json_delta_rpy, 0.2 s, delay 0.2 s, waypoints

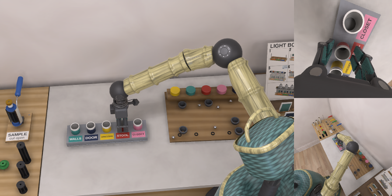R 796 54 66, 0 0 -100, -86 51 0, 60. Base. Camera -207 633 1551, 54 -39 -75, -59 -81 0

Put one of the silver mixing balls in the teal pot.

{"arm": {"position": {"x": -1.4, "y": -1.3, "z": 22.8}, "rotation": {"roll": 0.6, "pitch": 0.0, "yaw": 0.0}, "grip": 0.31}, "base": {"forward": 0.5, "left": 0.0, "turn_left": 0.0}}
